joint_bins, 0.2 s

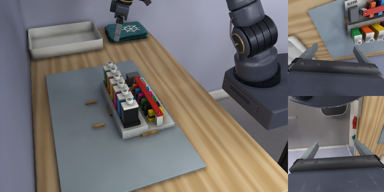R joints -57 19 -6 91 -10 86 53, 308 25 381, 0 0 -100, 0 100 0, 110. L joints -3 27 -58 86 5 50 22, 409 568 224, 9 23 -97, -94 34 0, 110. Torso joints 563. Base. Camera -573 817 644, 76 -28 -59, -35 -94 0

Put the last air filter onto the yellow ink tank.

done
